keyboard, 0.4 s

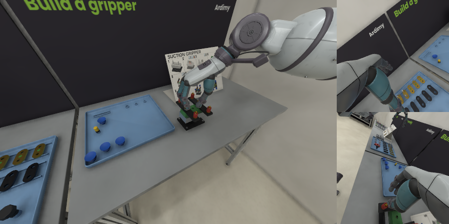R 97 267 350, -2 100 -2, -100 -2 0, 22, tips 21 37 153, 34 79 155, 9 79 154. L -619 87 113, 0 100 0, 26 0 -97, 119, tips 21 14 152, 30 -130 154, 6 -130 154. Base. Head -15 42. Camera 445, 0 67 75, 100 0 0

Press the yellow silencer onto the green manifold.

R> a84 f5 s1 e6
